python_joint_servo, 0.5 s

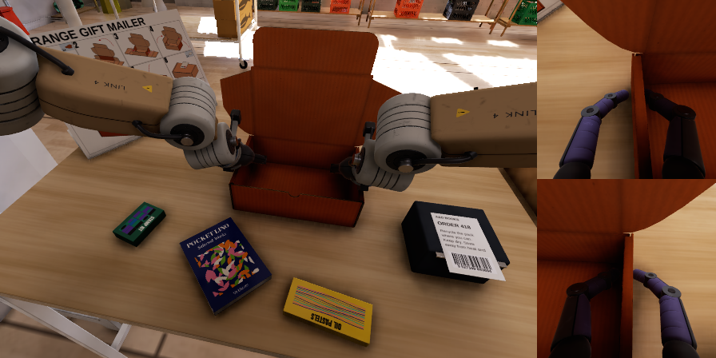R joints 109 4 -122 87 -56 -28 -95, 586 -114 34, 72 -2 -70, -3 -100 0, 16, tips 0 -18 146, 0 15 146. L joints 107 14 -120 91 -50 -31 -107, 596 148 33, 72 -2 -69, -3 -100 0, 17, tips 0 29 146, 0 -4 146. Torso joints 413. Base. Head 9 44. Camera 113 13 446, 71 11 -70, 15 -99 0
right.servo_j([1.901, 0.068, -2.121, 1.519, -0.984, -0.493, -1.666])
right.gripper.move(0.016)
right.move_thumb(0.000, -0.018, 0.146)
right.move_index(0.000, 0.015, 0.146)
left.servo_j([1.876, 0.239, -2.098, 1.581, -0.877, -0.534, -1.873])
left.gripper.move(0.017)
left.move_thumb(0.000, 0.029, 0.146)
left.move_index(0.000, -0.004, 0.146)
torso.move(0.413)
base.move(0.000, 0.000, 0.000)
head.move(0.151, 0.765)

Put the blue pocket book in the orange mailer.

right.servo_j([1.964, 0.088, -2.074, 1.556, -1.045, -0.416, -1.651])
right.gripper.move(0.034)
right.move_thumb(0.000, -0.026, 0.146)
right.move_index(0.000, 0.025, 0.146)
left.servo_j([1.939, 0.229, -2.048, 1.607, -0.973, -0.455, -1.824])
left.gripper.move(0.034)
left.move_thumb(0.000, 0.026, 0.146)
left.move_index(0.000, -0.025, 0.146)
